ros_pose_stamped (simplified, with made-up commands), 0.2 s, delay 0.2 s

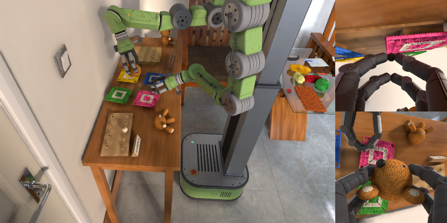R 499 21 983, -33 32 -89, 1 94 34, 47, tips 19 -30 146, 18 33 146, -18 32 145, -18 -30 145. L 416 -17 845, 88 -8 -47, 16 98 12, 9, tips 19 12 146, 18 -12 146, -18 -7 144, -18 6 144. Base. Camera 301 984 1643, 2 -72 -70, -100 -5 2
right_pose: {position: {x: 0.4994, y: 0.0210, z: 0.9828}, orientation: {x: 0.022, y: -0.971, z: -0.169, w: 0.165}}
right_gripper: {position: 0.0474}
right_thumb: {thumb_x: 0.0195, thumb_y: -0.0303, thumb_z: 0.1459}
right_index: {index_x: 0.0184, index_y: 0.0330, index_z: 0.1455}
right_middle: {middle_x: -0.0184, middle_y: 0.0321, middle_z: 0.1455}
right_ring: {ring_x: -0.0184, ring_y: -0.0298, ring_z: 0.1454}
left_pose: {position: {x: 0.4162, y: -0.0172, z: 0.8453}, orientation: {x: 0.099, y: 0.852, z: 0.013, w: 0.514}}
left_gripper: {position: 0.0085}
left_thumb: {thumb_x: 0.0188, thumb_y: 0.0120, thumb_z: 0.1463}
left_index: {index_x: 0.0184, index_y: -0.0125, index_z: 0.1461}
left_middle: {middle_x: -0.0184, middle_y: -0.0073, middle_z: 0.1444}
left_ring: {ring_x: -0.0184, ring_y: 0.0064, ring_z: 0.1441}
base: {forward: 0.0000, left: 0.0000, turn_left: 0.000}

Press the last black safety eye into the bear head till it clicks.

right_pose: {position: {x: 0.4992, y: 0.0211, z: 0.9830}, orientation: {x: 0.022, y: -0.971, z: -0.169, w: 0.165}}
right_gripper: {position: 0.0326}
right_thumb: {thumb_x: 0.0181, thumb_y: 0.0153, thumb_z: 0.1181}
right_index: {index_x: 0.0264, index_y: -0.0290, index_z: 0.1055}
right_middle: {middle_x: -0.0124, middle_y: -0.0290, middle_z: 0.1075}
right_ring: {ring_x: -0.0104, ring_y: 0.0292, ring_z: 0.1034}
left_pose: {position: {x: 0.4146, y: -0.0172, z: 0.8597}, orientation: {x: 0.102, y: 0.852, z: 0.014, w: 0.514}}
left_gripper: {position: 0.0000}
left_thumb: {thumb_x: 0.0188, thumb_y: 0.0075, thumb_z: 0.1439}
left_index: {index_x: 0.0184, index_y: -0.0047, index_z: 0.1431}
left_middle: {middle_x: -0.0184, middle_y: -0.0058, middle_z: 0.1433}
left_ring: {ring_x: -0.0184, ring_y: 0.0041, ring_z: 0.1427}
base: {forward: 0.0000, left: 0.0001, turn_left: 0.000}
